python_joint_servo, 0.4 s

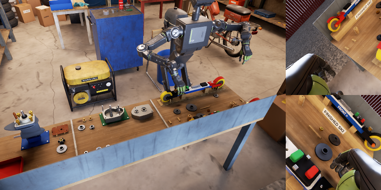R joints 17 72 -28 113 58 -52 20, 446 -343 104, -1 0 -100, 97 26 0, 54, tips 16 8 125, 21 77 125, 4 77 125, -13 77 122, -28 79 109. L joints 44 82 -41 132 68 -65 35, 402 287 224, 0 -1 -100, -96 27 0, 23, tips 15 -21 125, 15 -73 126, 6 -43 74, -10 -40 66, -21 -39 59. Torso joints 440. Base. Camera 1495 -1087 1089, -71 29 -64, 37 93 1
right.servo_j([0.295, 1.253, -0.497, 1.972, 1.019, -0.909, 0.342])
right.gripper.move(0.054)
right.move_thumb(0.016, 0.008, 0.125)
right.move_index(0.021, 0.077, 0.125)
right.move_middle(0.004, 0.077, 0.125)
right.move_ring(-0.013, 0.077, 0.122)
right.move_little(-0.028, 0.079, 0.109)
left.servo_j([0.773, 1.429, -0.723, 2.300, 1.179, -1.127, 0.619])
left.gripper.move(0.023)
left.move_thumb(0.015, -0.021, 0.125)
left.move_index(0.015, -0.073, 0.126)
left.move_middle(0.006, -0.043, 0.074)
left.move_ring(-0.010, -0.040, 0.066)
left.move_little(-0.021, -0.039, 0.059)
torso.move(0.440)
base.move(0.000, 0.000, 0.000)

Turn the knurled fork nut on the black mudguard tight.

right.servo_j([0.341, 1.216, -0.504, 1.905, 1.045, -0.926, 0.278])
right.gripper.move(0.042)
right.move_thumb(0.016, 0.021, 0.124)
left.servo_j([0.774, 1.426, -0.723, 2.300, 1.177, -1.130, 0.619])
left.gripper.move(0.022)
